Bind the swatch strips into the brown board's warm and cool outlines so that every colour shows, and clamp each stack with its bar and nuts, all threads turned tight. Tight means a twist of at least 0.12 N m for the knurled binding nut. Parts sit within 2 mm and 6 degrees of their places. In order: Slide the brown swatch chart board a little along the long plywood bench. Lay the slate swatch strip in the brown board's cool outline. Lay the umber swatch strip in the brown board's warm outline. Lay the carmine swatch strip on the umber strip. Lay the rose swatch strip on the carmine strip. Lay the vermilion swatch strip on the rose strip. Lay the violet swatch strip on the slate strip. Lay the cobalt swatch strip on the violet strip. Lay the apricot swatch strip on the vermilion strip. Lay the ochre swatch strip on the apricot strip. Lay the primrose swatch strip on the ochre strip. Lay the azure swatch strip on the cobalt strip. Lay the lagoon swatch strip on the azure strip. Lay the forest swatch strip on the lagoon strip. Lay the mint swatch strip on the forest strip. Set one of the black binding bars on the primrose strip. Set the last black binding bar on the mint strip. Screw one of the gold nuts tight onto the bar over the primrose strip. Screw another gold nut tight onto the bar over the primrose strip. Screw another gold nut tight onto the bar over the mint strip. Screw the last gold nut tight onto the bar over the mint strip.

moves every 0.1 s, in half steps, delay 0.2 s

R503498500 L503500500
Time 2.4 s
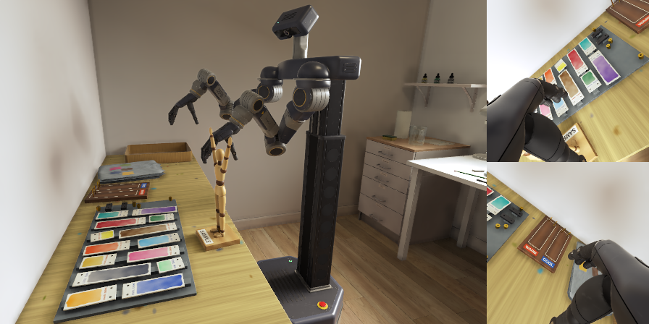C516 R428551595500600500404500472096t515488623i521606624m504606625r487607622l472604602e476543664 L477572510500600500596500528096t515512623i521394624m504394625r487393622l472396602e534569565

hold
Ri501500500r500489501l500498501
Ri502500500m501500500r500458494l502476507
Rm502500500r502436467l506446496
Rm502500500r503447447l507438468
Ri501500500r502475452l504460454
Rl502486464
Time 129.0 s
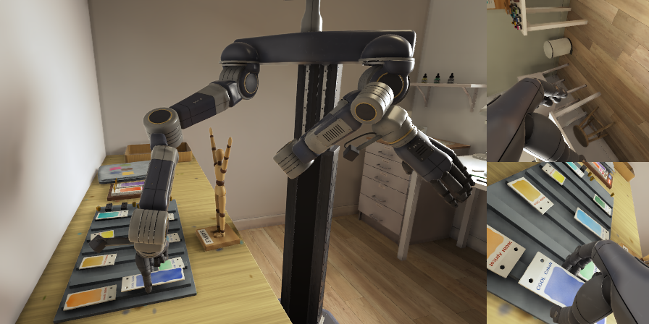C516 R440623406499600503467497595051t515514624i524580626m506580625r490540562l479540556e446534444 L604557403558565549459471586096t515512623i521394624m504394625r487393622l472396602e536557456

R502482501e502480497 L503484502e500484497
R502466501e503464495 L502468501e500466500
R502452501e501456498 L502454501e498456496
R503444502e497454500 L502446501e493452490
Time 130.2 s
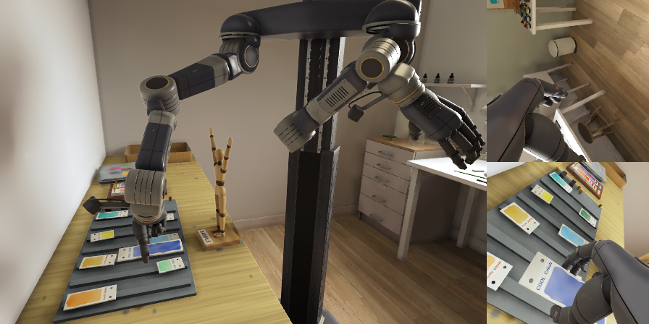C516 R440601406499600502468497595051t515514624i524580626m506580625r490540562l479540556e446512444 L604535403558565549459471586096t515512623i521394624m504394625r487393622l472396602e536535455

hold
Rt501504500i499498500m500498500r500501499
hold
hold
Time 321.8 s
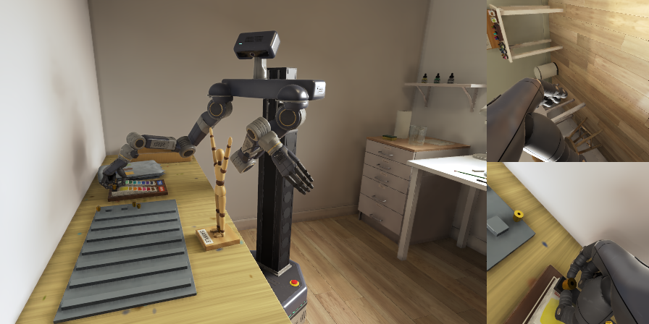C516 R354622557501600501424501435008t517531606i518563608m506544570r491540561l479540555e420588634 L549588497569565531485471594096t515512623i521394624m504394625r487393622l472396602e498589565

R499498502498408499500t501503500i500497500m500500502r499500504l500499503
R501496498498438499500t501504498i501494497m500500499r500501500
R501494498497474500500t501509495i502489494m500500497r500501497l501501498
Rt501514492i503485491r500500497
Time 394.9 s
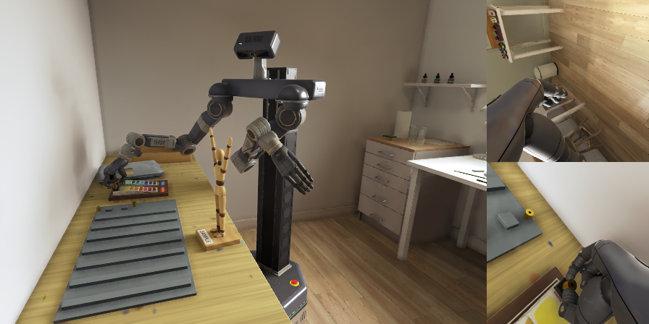C516 R354622559500600500422500437003t514535606i519560609m506546562r490543556l478542551e421588636 L549588497569565531485471594096t515512623i521394624m504394625r487393622l472396602e499589565

R502498501
R502500501
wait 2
R500500503500528500500
R499500504500554500500t508522485e501508481
R499500504503562500500
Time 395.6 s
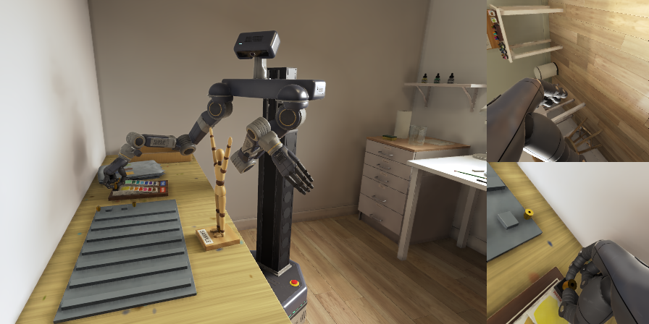C516 R354622559500600499418500443003t514535606i519560609m506546562r490543556l478542551e421589635 L549588497569565531485471594096t515512623i521394624m504394625r487393622l472396602e499589565

R500500503503558500500
R502500504502538501500
hold
R502498504
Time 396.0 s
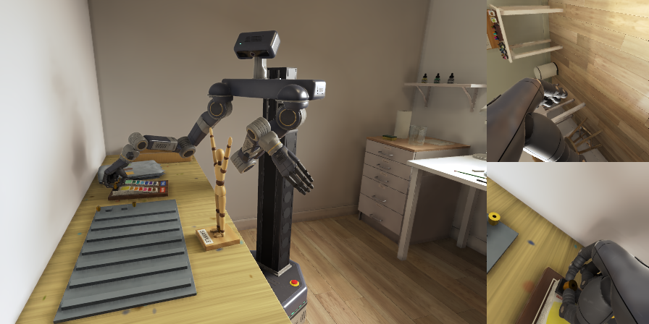C516 R354622559500600500402500478003t514534606i519560609m506546562r490543556l478542551e421590630 L549588496569565531485471594096t515512623i521394624m504394625r487393622l472396602e499589565

hold
hold
hold
hold
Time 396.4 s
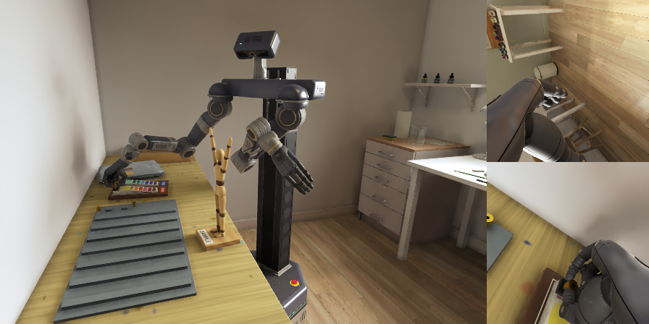C516 R354622560500600500402500479003t514534606i519560609m506546562r490543556l478542551e421590630 L549588497569565531485471594096t515512623i521394624m504394625r487393622l472396602e499589565

Rt508518490i503482488
Rt503507497i501493497
Rt500499500i500501500
Rt500498500i500502500
Rt500496500i500504500
Rt500496501i500504500
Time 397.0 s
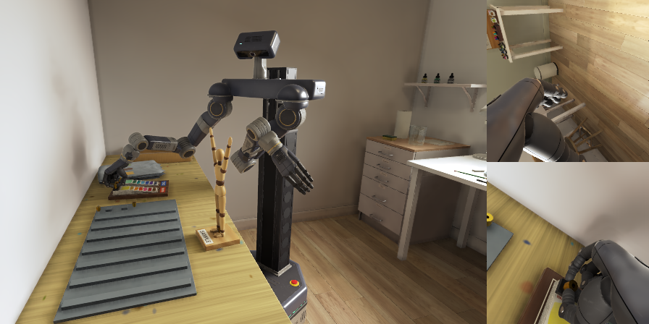C516 R354622560500600500402500479005t514533607i519560609m506546562r490543556l478542551e421590630 L549588497569565531485471594096t515512623i521394624m504394625r487393622l472396602e499589565

Rt501498500i500503500m500499502r500499501l500499501
Rt502500500i499501500m500498506r500499502
Rt502497499i498504499m500498507r500498506l501498505
R503486500t502497500m500499507r500499504l501499504
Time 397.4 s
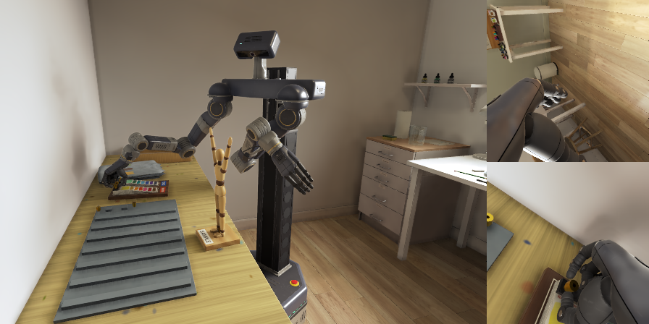C516 R354622559500600501402500479009t515530607i519564609m506544565r490542557l478541551e421590630 L549588497569565531485471594096t515512623i521394624m504394625r487393622l472396602e499589565

R501472498500498500500i499503499m500500506r500497505l501498504
R502464487500492500500r500498504l500499505
R502464472500484500500m500500503
R502474452500460500500
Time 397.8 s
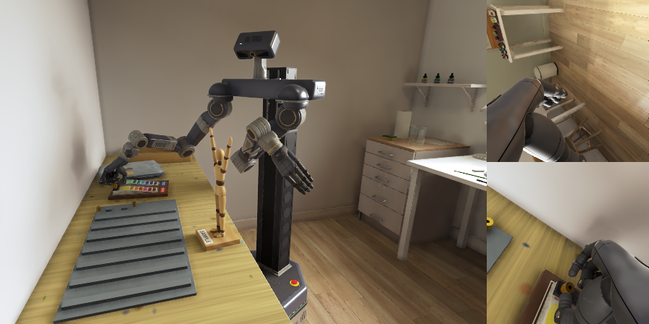C516 R354616557500600500403500475013t517527607i517568608m506543573r490539563l478538558e419588629 L549588497569565531485471594096t515512623i521394624m504394625r487393622l472396602e499589565

R499486436500438500500r500501501e469468492
R499494426498424499500r500501501
R499498418498416499500r500501501
R499498416497412500500r500501501
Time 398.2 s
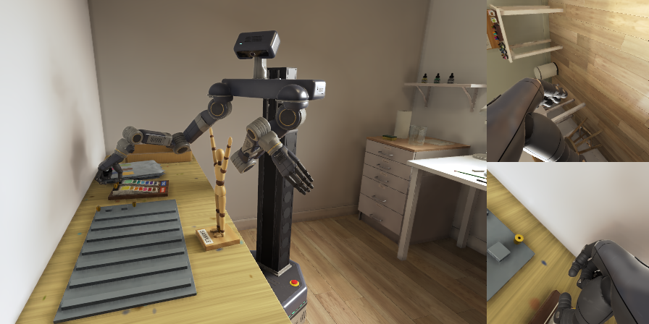C516 R353614543501600501426501433013t517527607i517568608m506543574r490540565l478539560e412582627 L549588497569565531485471594096t515512623i521394624m504394625r487393622l472396602e499589565

R500500417499416502500
R500512424499436502500
R501528437497460500500
R500544458497480500500
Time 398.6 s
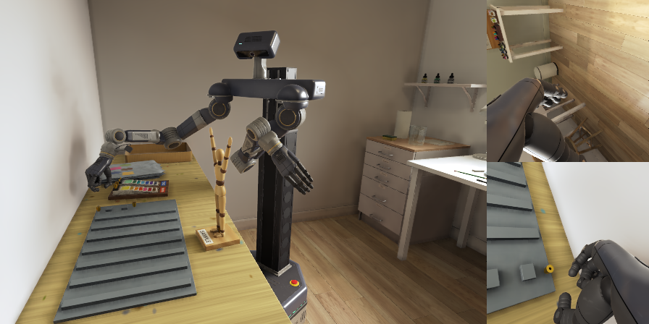C516 R352616526501600501471501404013t517527607i517568608m506543574r490540566l478539560e404573614 L549588496569565531485471594096t515512623i521394624m504394625r487393622l472396602e499589565

R502548477
R503544490
R502532497
R503516500
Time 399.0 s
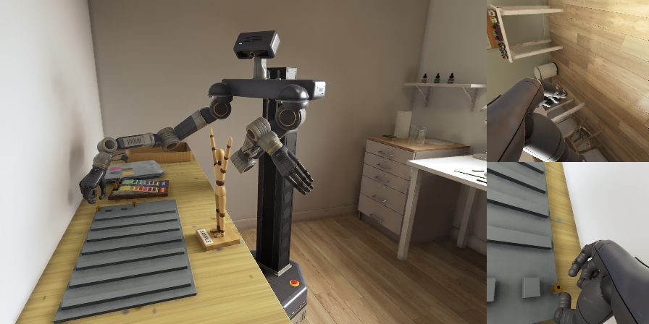C516 R352625521501600500476500403013t517527607i517568608m506543574r490540566l478539560e405574606 L549588496569565531485471594096t515512623i521394624m504394625r487393622l472396602e499589565

hold
hold
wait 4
R502496501
hold
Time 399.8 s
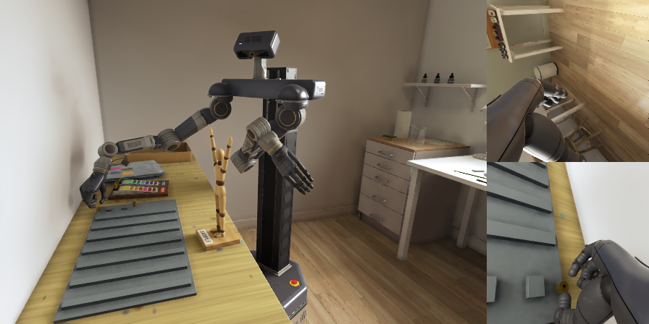C516 R352627521500600500476500403013t517527607i517568608m506543574r490540566l478539560e406575605 L549588496569565531485471594096t515512623i521394624m504394625r487393622l472396602e499589565

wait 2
R502508501t501502499i500498499
R502516501t501503499i501497499m500500497r500500498l501501498
R503518500t500501500i500499500m500501500r500499500l501500500
R503514500t500502499i500498499m500500499r500500499l501500499
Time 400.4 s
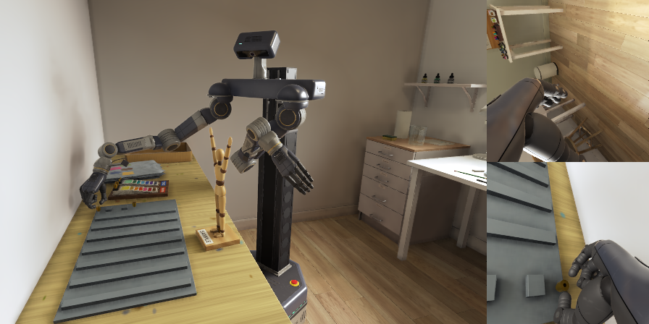C516 R352629521500600500476500403011t517528606i517566607m506543574r490541565l478539559e406576605 L549588497569565531485471594096t515512623i521394624m504394625r487393622l472396602e499589565

R502510501t500500501i500499501m500500502r500500501l500500501
Rt500501500i500498500m500500501
R504500501t500502499i500497499m500500497r500501498l500501498
Rt500501500i500499500m500500501r500500501l500500501e496494499
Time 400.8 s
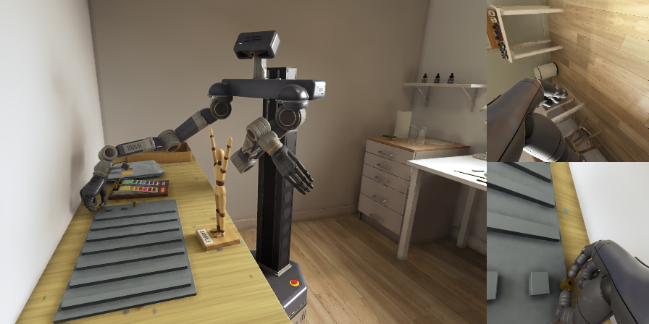C516 R351632521500600500476500403009t517530606i518565607m506543574r490540565l479539559e407576604 L549588496569565531485471594096t515512623i521394624m504394625r487393622l472396602e499589565

Rt500503499i500497499m500500499r500500499l500500499
Rt500503501i500496501m500500503r500499502l500499502
R502498501
Ri500499501
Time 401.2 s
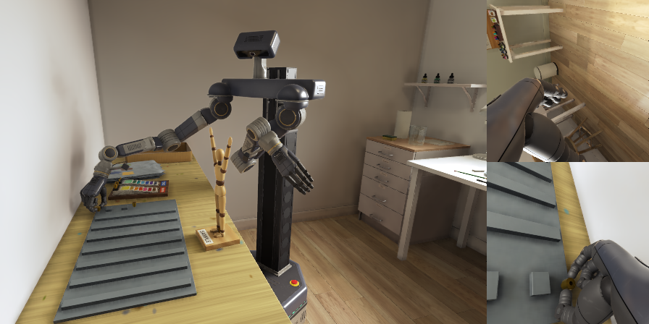C516 R352632521500600500476500403005t517532606i518562607m506543573r490540565l479539559e406576605 L549588497569565531485471594096t515512623i521394624m504394625r487393622l472396602e499589565

Rt500500499i500500499m500500499r500500499l500500499
Rt501502498i501498498m500500497r500500497l501500497
hold
R503496500t500503499i500496499m500500497r500500497l501501497
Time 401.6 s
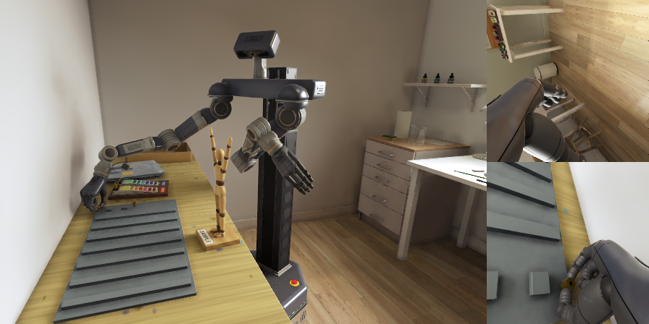C516 R352632521500600500476500403005t517533606i518561607m506543573r490540565l479539559e406576605 L549588496569565531485471594096t515512623i521394624m504394625r487393622l472396602e499589565

R503482500m500500497r500500497l501501497
R502464501i500497499m500500497r500500497
R502448504t500504499m500500497r500500497l500500498
R503440507i500497499m500500497l500500498
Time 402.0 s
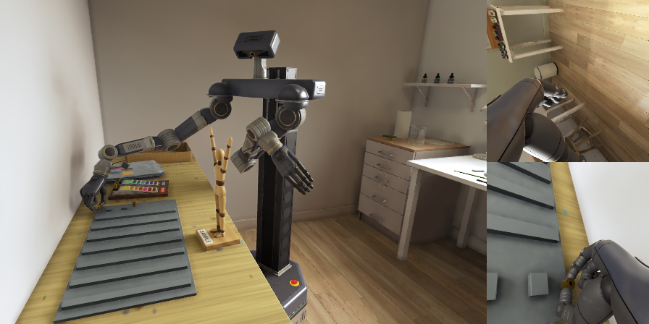C516 R352627521500600500476500403004t517533606i518560607m506543569r491540561l479540555e406575605 L549588496569565531485471594096t515512623i521394624m504394625r487393622l472396602e499589565

R502440518m500500497r500501498l500501498
R500446534
R496460561500504500500e495496553
R496476585501506498500i501496498m500501499r499501499l500501499
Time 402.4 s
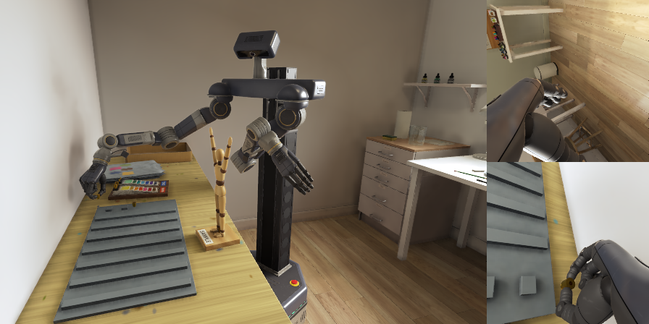C516 R351615527500600500476500403003t518534606i518561608m506543566r491541559l479540553e404573610 L549588496569565531485471594096t515512623i521394624m504394625r487393622l472396602e499589565

R494488601501506498500
R494496606500504500500
R494498609500504500500
R495498607500506500500
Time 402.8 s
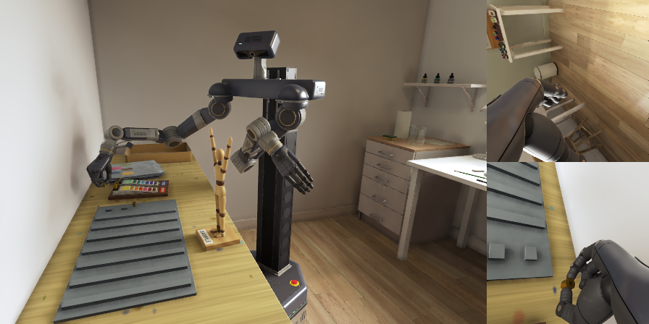C516 R350613549500600500472500404003t518534606i518560608m506544565r490541558l479541552e407576626 L549588497569565531485471594096t515512623i521394624m504394625r487393622l472396602e499589565

R494498606501506498500e528510561
R494500606501506498500e527506556
R492504597e528506547
R495512583500504500500
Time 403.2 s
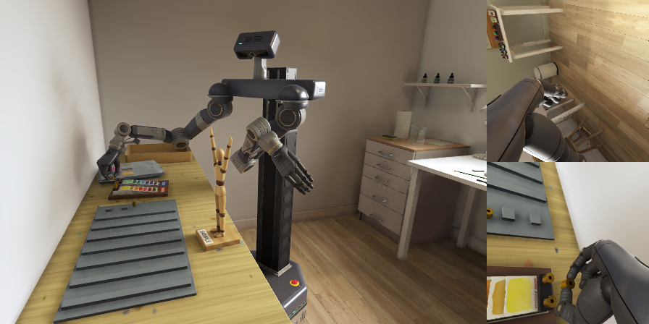C516 R348614573500600500467500406003t518534606i518560608m506544565r490541558l479541552e414579640 L549588497569565531485471594096t515512623i521394624m504394625r487393622l472396602e499589565

R498522555
R500526527
R500516510
R502504504
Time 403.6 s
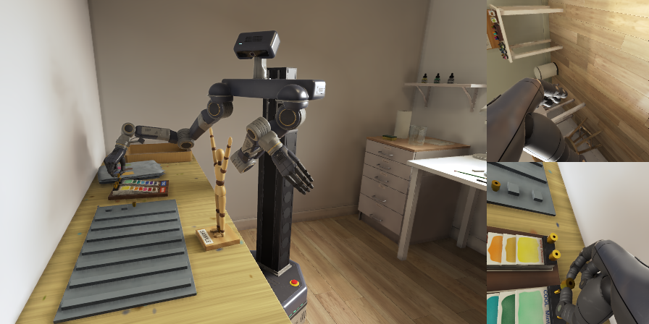C516 R348618583500600500466500406003t518534606i518560608m506544565r490541558l479541552e419582645 L549588497569565531485471594096t515512623i521394624m504394625r487393622l472396602e499589565

hold
hold
R503500500t500504498i500495498m500500499r500501499
R501502498i501494497m500501499
R501504498t500505498m500501498l500500499
